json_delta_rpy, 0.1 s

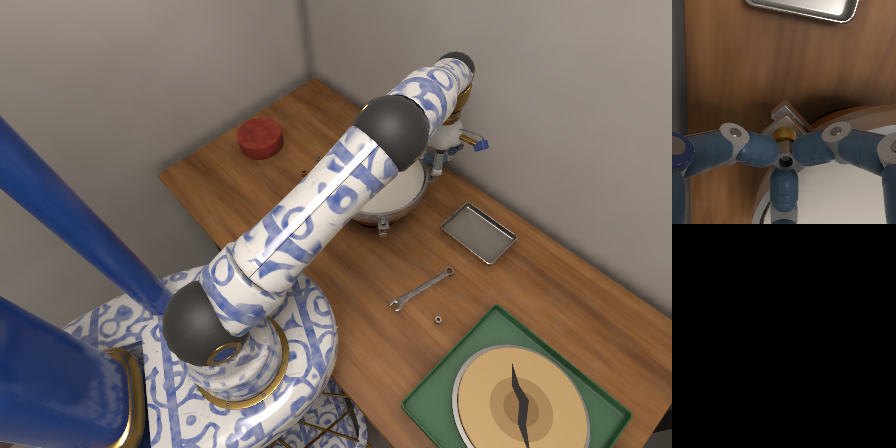R 574 303 894, -1 0 -100, -100 -5 1, 12, tips 0 -13 133, 12 7 133, -13 7 133. Base. Camera 191 -252 1642, 13 54 -83, 94 -33 -7

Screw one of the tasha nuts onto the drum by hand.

{"arm": {"grip": 0.00, "thumb": {"thumb_x": 0.0, "thumb_y": 0.7, "thumb_z": -0.9}, "index": {"index_x": -1.0, "index_y": -0.9, "index_z": -1.0}, "middle": {"middle_x": 1.5, "middle_y": -0.5, "middle_z": -0.9}}}
